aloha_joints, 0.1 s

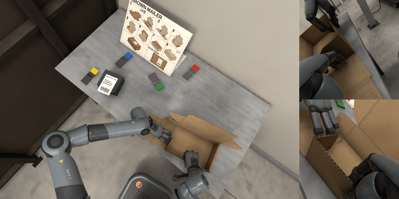R joints 20 27 -50 126 12 -91 46, 447 -18 852, -10 -3 -99, 95 31 -11, 0, tips 17 41 123, 24 56 124, 6 52 124, -13 49 121. L joints 53 75 -71 112 107 -47 -53, 489 195 815, 0 6 -100, -4 100 6, 96, tips 17 37 106, 32 -130 106, 6 -130 108, -21 -131 103. Torso joints 630. Base. Camera 359 163 1827, 28 14 -95, 49 -87 1
[0.926, 1.312, -1.241, 1.946, 1.864, -0.826, -0.931, 1.00, 0.017, 0.037, 0.106, 0.032, -0.130, 0.106, 0.006, -0.130, 0.108, -0.021, -0.131, 0.103, 0.340, 0.480, -0.875, 2.193, 0.208, -1.585, 0.805, 0.00, 0.017, 0.041, 0.123, 0.024, 0.056, 0.124, 0.006, 0.052, 0.124, -0.013, 0.049, 0.121, 0.630, 0.000, 0.000, 0.000]

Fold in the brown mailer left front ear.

[0.980, 1.261, -1.284, 1.924, 1.843, -0.812, -0.885, 1.00, 0.017, 0.037, 0.106, 0.032, -0.130, 0.107, 0.006, -0.130, 0.107, -0.021, -0.131, 0.103, 0.337, 0.481, -0.880, 2.182, 0.216, -1.577, 0.800, 0.00, 0.023, 0.076, 0.103, 0.022, 0.033, 0.113, 0.006, 0.041, 0.118, -0.013, 0.049, 0.121, 0.629, 0.000, 0.000, 0.000]
